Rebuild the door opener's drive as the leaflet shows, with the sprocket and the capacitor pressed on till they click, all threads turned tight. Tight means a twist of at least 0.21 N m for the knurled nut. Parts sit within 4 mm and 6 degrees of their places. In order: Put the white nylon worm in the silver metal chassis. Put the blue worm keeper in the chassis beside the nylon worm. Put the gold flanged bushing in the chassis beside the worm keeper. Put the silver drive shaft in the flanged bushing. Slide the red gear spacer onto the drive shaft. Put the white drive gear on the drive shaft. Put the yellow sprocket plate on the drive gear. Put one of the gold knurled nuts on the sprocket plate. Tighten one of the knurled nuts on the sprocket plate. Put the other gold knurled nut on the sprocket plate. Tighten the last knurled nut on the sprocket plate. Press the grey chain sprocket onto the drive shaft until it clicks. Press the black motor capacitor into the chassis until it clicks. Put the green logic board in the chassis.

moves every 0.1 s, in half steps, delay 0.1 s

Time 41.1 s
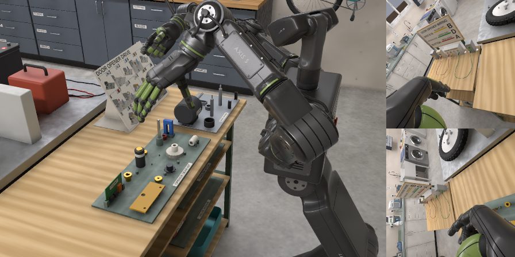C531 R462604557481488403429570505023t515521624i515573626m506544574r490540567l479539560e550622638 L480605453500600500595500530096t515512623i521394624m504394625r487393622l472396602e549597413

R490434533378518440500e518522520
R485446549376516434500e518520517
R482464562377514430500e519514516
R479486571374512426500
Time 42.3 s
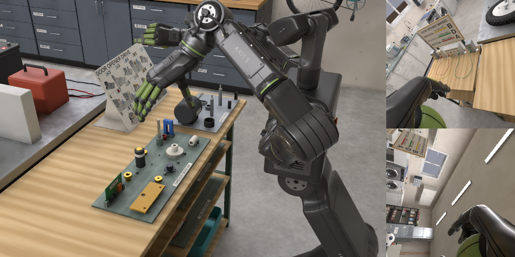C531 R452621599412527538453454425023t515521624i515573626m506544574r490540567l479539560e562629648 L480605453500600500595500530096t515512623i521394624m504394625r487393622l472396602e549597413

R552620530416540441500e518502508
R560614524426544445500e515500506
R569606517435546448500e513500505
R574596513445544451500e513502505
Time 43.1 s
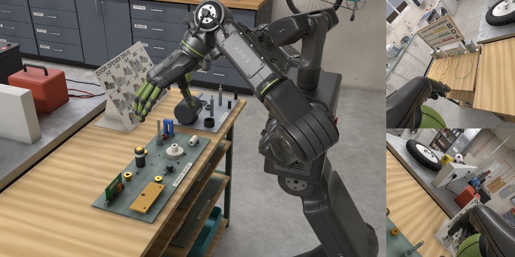C531 R482668606480598510404479517023t515521624i515573626m506544574r490540567l479539560e569631651 L480605453500600500595500530096t515512623i521394624m504394625r487393622l472396602e549597413

R552534503484526476500
R540526503488520481500
R530518501492514486500
R518508501496508491500
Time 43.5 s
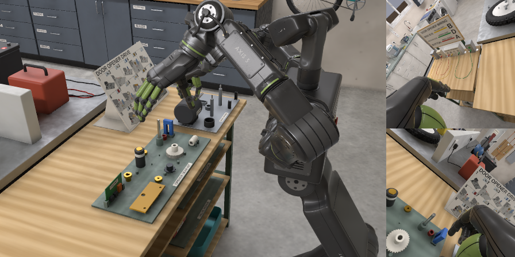C531 R492675606497600501407497536023t515521624i515573626m506544574r490540567l479539560e571631652 L480605453500600500595500530096t515512623i521394624m504394625r487393622l472396602e549597413

hold
hold
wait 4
R500500500
hold
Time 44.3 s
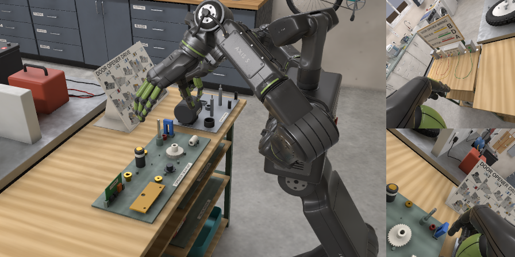C531 R494675606500600500408500538023t515521624i515573626m506544574r490540567l479539560e571631652 L480605453500600500595500530096t515512623i521394624m504394625r487393622l472396602e549597413

hold
hold
R503520499
R503544499
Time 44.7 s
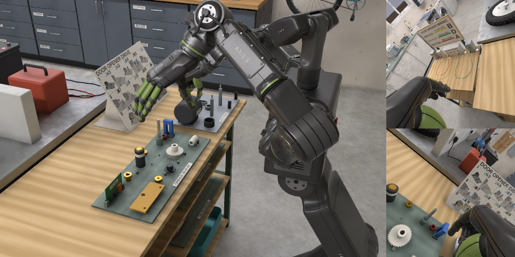C531 R493676606500600500408500538023t515521624i515573626m506544574r490540567l479539560e571631652 L480605453500600500595500530096t515512623i521394624m504394625r487393622l472396602e549597413

R502572501
R501588503e496534502
R502594501500502500500
R502588501
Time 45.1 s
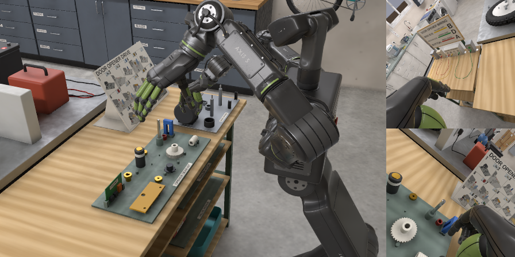C531 R494692606500600500408500538023t515521624i515573626m506544574r490540567l479539560e570637652 L480605453500600500595500530096t515512623i521394624m504394625r487393622l472396602e549597413

R503570499
R502546501 L503498499
R502524501
hold
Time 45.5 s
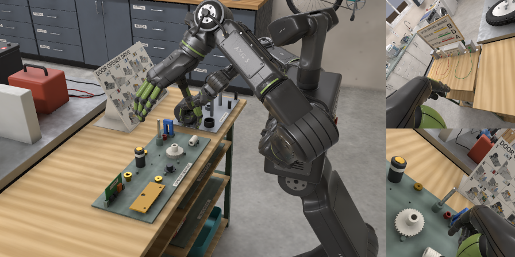C531 R494706606500600500408500539023t515521624i515573626m506544574r490540567l479539560e569645652 L480605453500600500595500530096t515512623i521394624m504394625r487393622l472396602e549597413

hold
hold
R509506505
R515518511501500498500
R515530511
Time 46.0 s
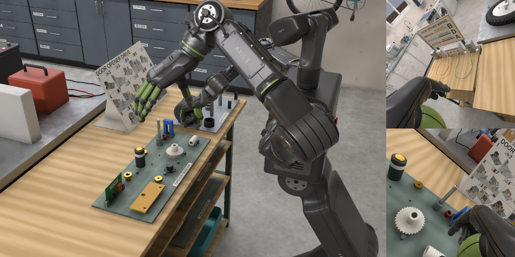C531 R495707607500600500408500539023t515521624i515573626m506544574r490540567l479539560e569645653 L480605453500600500595500530096t515512623i521394624m504394625r487393622l472396602e549597413

R511536509499498497500
R506538506
R502540504500500500500e495512497
R502538501
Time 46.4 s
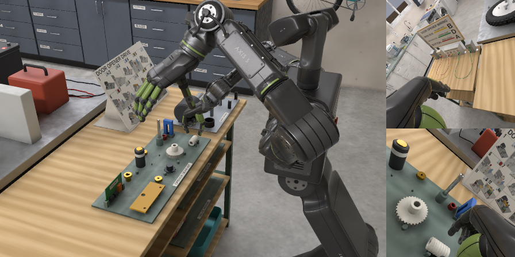C531 R496715608502600500407502538023t515521624i515573626m506544574r490540567l479539560e571649653 L480605453500600500595500530096t515512623i521394624m504394625r487393622l472396602e549597413

R502532501
R503526499
R503518499
R502508501
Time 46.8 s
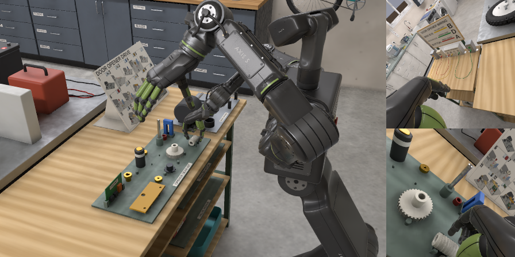C531 R497722608502600500408502538023t515521624i515573626m506544574r490540567l479539560e570652653 L480605453500600500595500530096t515512623i521394624m504394625r487393622l472396602e549597413

hold
hold
hold
Rt500512500i501487499
hold
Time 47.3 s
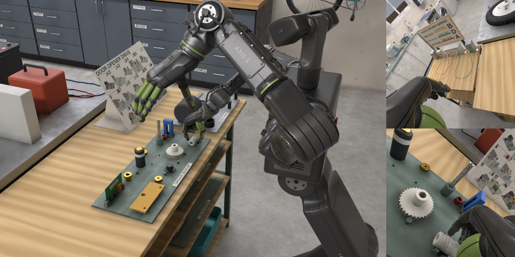C531 R497723609502600500408502538022t515521624i515572626m506544574r490540567l479539560e570652652 L480605453500600500595500530096t515512623i521394624m504394625r487393622l472396602e549597413

Rt500511500i501489500
Rt500501499i500497499r500500499
Rt501509497i501490496m500500498r500500498l500500498
Rt501516494i502483493m500500497r500500497
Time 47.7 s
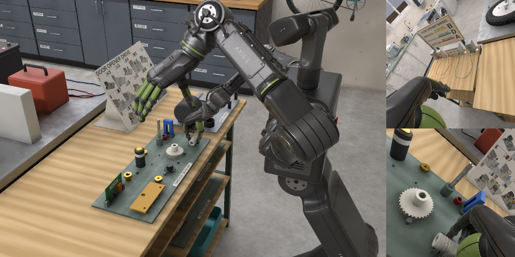C531 R497723609502600500408501538011t515528625i516564626m506544574r490540566l479539560e570652652 L480605453500600500595500530096t515512623i521394624m504394625r487393622l472396602e549597413

Rt502520494i503482494m500500497r500500497l501500497
Ri503482494m500500497r500500497
Rm500500497r500500497l501501497
Rm500500497r500500497
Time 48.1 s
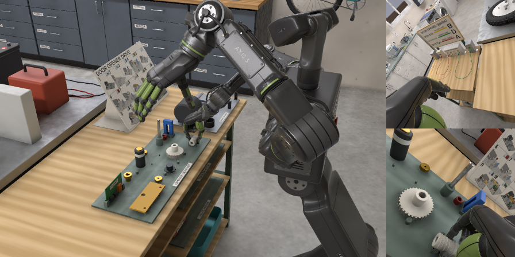C531 R497723609502600500408502538009t515529624i516562625m506544570r490540562l479539557e570652652 L480605453500600500595500530096t515512623i521394624m504394625r487393622l472396602e549597413

Rm500500497r500500497l500500498
R501488498t502519494m500500497r500500497l500500498
R501470498
R503444506m500500497r500501498l500501498
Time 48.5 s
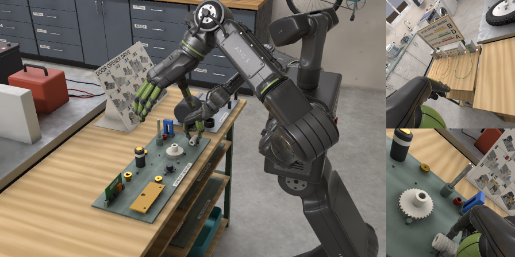C531 R496720608502600500408502538009t515529624i516562625m506544566r490540558l479540553e570651653 L480605453500600500595500530096t515512623i521394624m504394625r487393622l472396602e549597413

R505424519
R508414537
R510416562m500501498r499501499l500501499e557458513
R514426583e569466513
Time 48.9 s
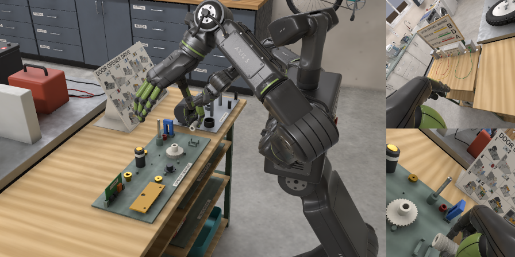C531 R497706614502600500408501538009t515529624i516562625m506544564r490541557l479541552e575646654 L480605453500600500595500530096t515512623i521394624m504394625r487393622l472396602e549597413

R515438597499500502500e574480509
R516452607501500503500r500501499e573492506
R518462611e568500503
R517468612e554496499
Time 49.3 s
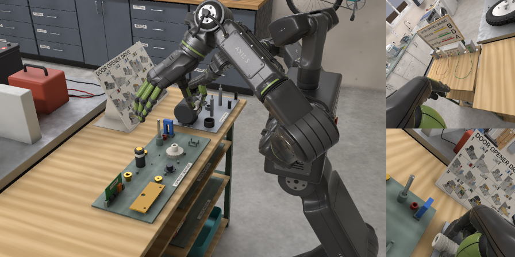C531 R500694635501600500408501538010t515529624i515562625m506545562r490542556l478542551e591641657 L480605453500600500595500530096t515512623i521394624m504394625r487393622l472396602e549597413

R516476614
R516484614502500501500
R516490614
R518498615502502501500
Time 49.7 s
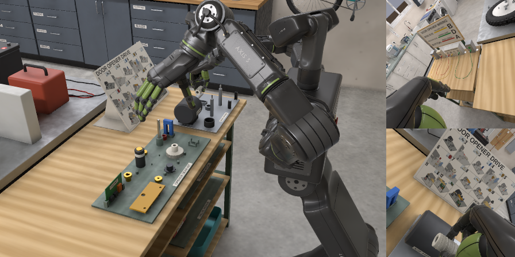C531 R503690659501600500407501538010t515529624i515562625m506545562r490542556l478542551e601641657 L480605453500600500595500530096t515512623i521394624m504394625r487393622l472396602e549597413

R516504614
R516510614501500503500
R516518611
R516530607e478504501
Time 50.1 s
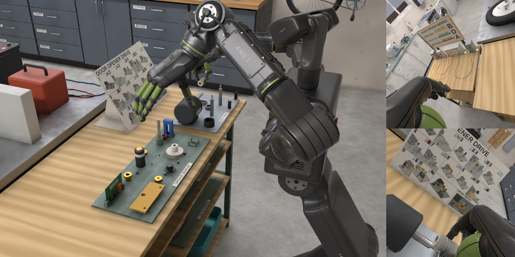C531 R507692684500600499408501538010t515529624i515562625m506545562r490542556l478542551e603642657 L480605453500600500595500530096t515512623i521394624m504394625r487393622l472396602e549597413

R515544601e468506502
R512556586504502500500e464512502
R510566566
R506562541
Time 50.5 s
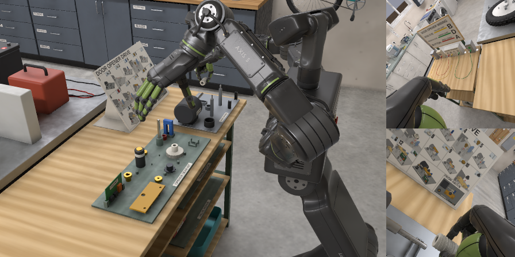C531 R510703704500600499408500538010t515529624i515562625m506545562r490542556l478542551e596644657 L480605453500600500595500530096t515512623i521394624m504394625r487393622l472396602e549597413

R504552521
R501534505
R503514499
hold
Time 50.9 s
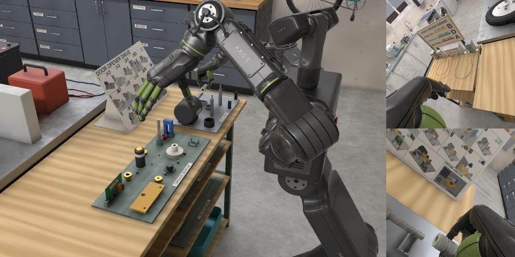C531 R510713709500600500408500538010t515529624i515562625m506545562r490542556l478542551e591649657 L480605453500600500595500530096t515512623i521394624m504394625r487393622l472396602e549597413

hold
R499496497
hold
R498496496
hold
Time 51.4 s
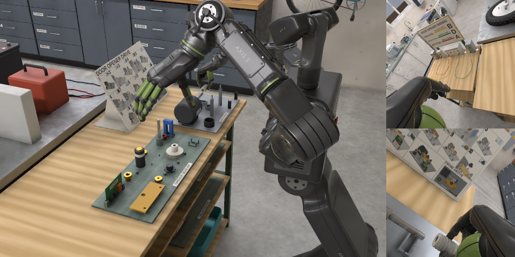C531 R510713709500600500408500538010t515529624i515562625m506545562r490542556l478542551e592649657 L480605453500600500595500530096t515512623i521394624m504394625r487393622l472396602e549597413

hold
R499496497
hold
R502498497
R506504497499500497500
R512512495499500495500
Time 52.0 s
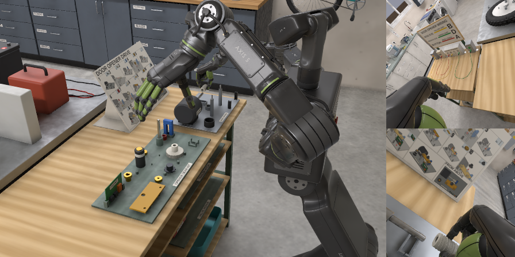C531 R510713708500600500408500538010t515529624i515562625m506545562r490542556l478542551e592649657 L480605453500600500595500530096t515512623i521394624m504394625r487393622l472396602e549597413

R509510496
R505502499499500497500
hold
R499496497
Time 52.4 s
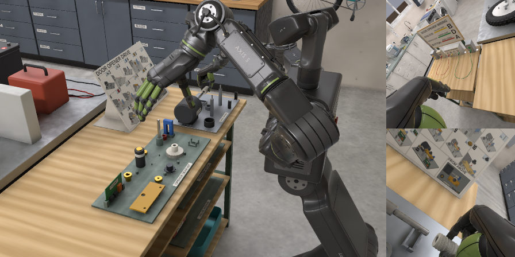C531 R512715708503600499408503538010t515529624i515562625m506545562r490542556l478542551e592649657 L480605453500600500595500530096t515512623i521394624m504394625r487393622l472396602e549597413

hold
R500496496
R500496493503500499500
R499496490
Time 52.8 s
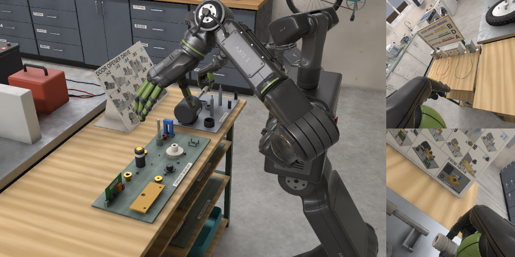C531 R511715708503600499408503538010t515529624i515562625m506545562r490542556l478542551e591649657 L480605453500600500595500530096t515512623i521394624m504394625r487393622l472396602e549597413

R497496489
R497498489
R497498489
R497498489
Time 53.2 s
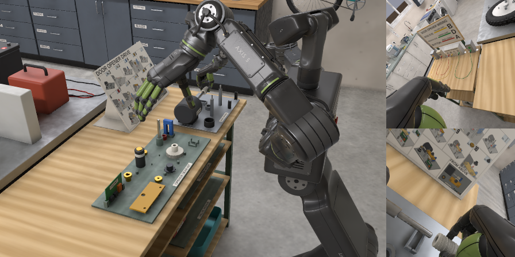C531 R511715706504600500408503538010t515529624i515562625m506545562r490542556l478542551e592648657 L480605453500600500595500530096t515512623i521394624m504394625r487393622l472396602e549597413

R497496489
R497496489
R497498489
R497498489
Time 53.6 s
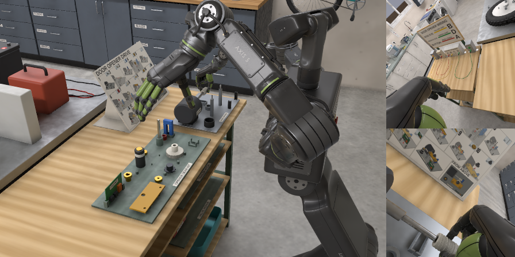C531 R510714704503600500408503538010t515529624i515562625m506545562r490542556l478542551e593648657 L480605453500600500595500530096t515512623i521394624m504394625r487393622l472396602e549597413

R497498489
R497496489
R497496489
hold
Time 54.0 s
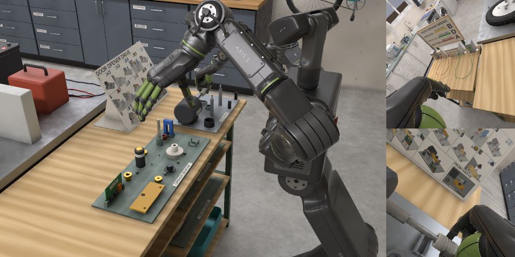C531 R509715702504600500408503538010t515529624i515562625m506545562r490542556l478542551e593648657 L480605453500600500595500530096t515512623i521394624m504394625r487393622l472396602e549597413

hold
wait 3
R503498499
hold
hold
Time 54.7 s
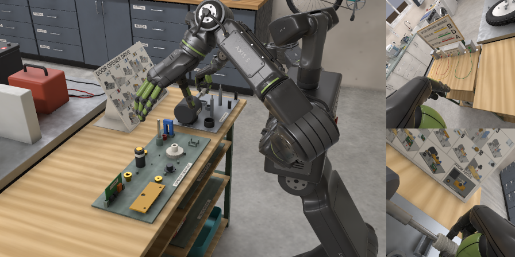C531 R509715701504600500408503538010t515529624i515562625m506545562r490542556l478542551e593648657 L480605453500600500595500530096t515512623i521394624m504394625r487393622l472396602e549597413

hold
R495498485
R489498471
R486496461
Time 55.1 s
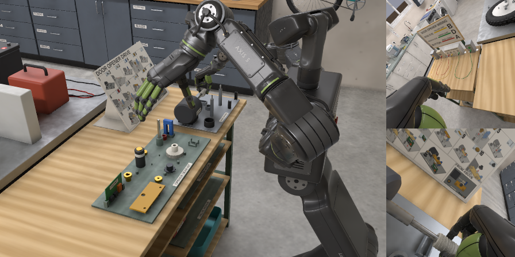C531 R508715699504600500408503538010t515529624i515562625m506545562r490542556l478542551e594648657 L480605453500600500595500530096t515512623i521394624m504394625r487393622l472396602e549597413

R484496456
R484496456e502492501
R486498461e497490501
R489498471497498501500
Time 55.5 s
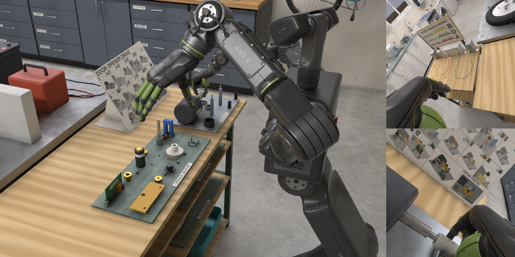C531 R505715691504600501408503539009t515530624i515563625m506545562r490542556l478542551e594647657 L480605453500600500595500530096t515512623i521394624m504394625r487393622l472396602e549597413

R493498480
R497498489500500500500
hold
R500496496
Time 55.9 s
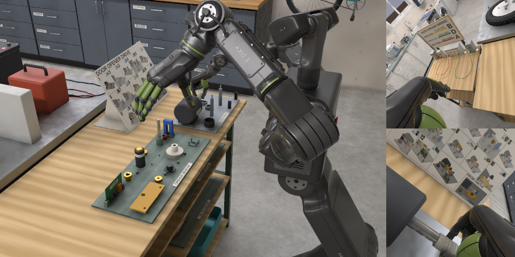C531 R504715688503600500408503538009t515530624i515563625m506545562r490542556l478542551e594646657 L480605453500600500595500530096t515512623i521394624m504394625r487393622l472396602e549597413

hold
Rt501514496i502486496
Rt501505499i501495499
Rt500499500i500501500
R500496496500498500500t500497500i500503500
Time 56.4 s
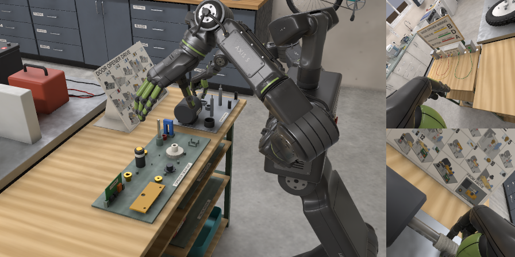C531 R504715688504600500408503538010t514529624i515564626m506545562r490542556l478542551e594646657 L480605453500600500595500530096t515512623i521394624m504394625r487393622l472396602e549597413

Rt500495500i500504500
Rt501495500i500505500m500499505r500500503l501498502
Rt501497500m500499506r500499504l501497503
Rm500500506r500500505l500498505
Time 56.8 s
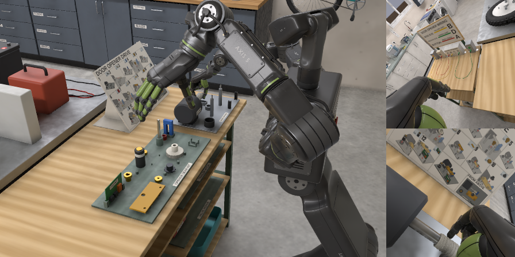C531 R504714687504600500407503537018t515524624i515569626m506544565r490542558l479540552e594646657 L480605453500600500595500530096t515512623i521394624m504394625r487393622l472396602e549597413

Rm500500503r500500504
Rm500500502r500500504l500500503
Rm500500502r500500502
R501488498t500490500i500510500m500500502r500500502l501500502
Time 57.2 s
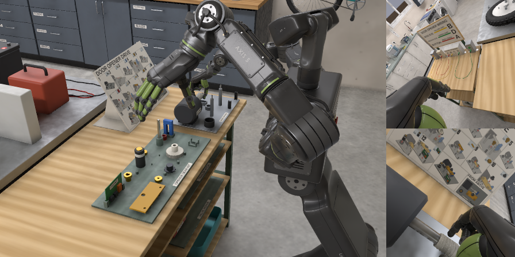C531 R504714688504600500407503538019t515523624i515571626m507544570r490542563l478539557e594646657 L480605453500600500595500530096t515512623i521394624m504394625r487393622l472396602e549597413

R499470497m500500502
R495448488m500500503r500499501l500500502
R488436470r500499501l500500501
R475432448
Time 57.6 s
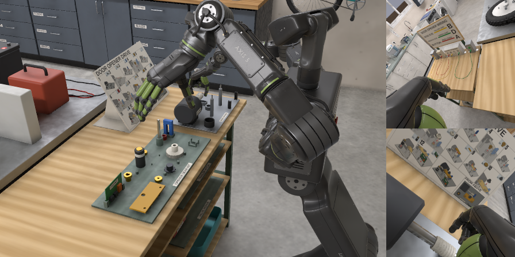C531 R503707686503600500407503538033t515514624i515580626m507544573r490541565l479539559e595644657 L480605453500600500595500530096t515512623i521394624m504394625r487393622l472396602e549597413

R464436428499500502500r500499501
R456446414
R451456406e464480498
R450466403e454478496
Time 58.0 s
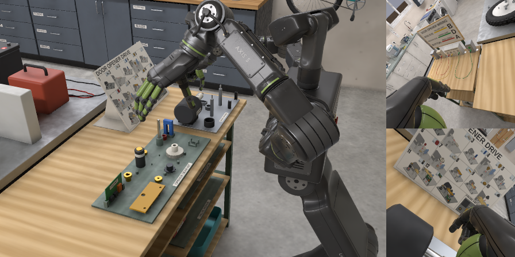C531 R496696673502600500407502538034t515513624i515581626m507544574r490540566l479539559e593642657 L480605453500600500595500530096t515512623i521394624m504394625r487393622l472396602e549597413

R450474403e450482494
R451482402500502500500e441484491
R449486401e440484488
R449496401e433488484
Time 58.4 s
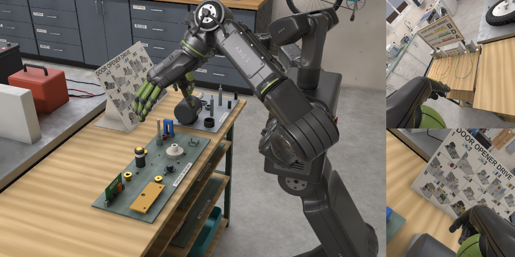C531 R485690653502600501408502539034t515513624i515581626m507544574r490540566l479539559e582638655 L480605453500600500595500530096t515512623i521394624m504394625r487393622l472396602e549597413

R450508403499500502500e431492480
R455520411
R465534429
R477540452
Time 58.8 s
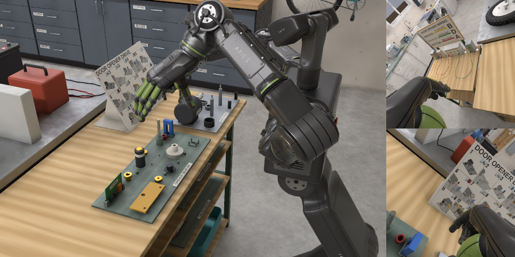C531 R474692633501600501408501539034t515513624i515581626m507544574r490540566l479539559e567636651 L480605453500600500595500530096t515512623i521394624m504394625r487393622l472396602e549597413

R489540475
R496528491
R501514498
hold
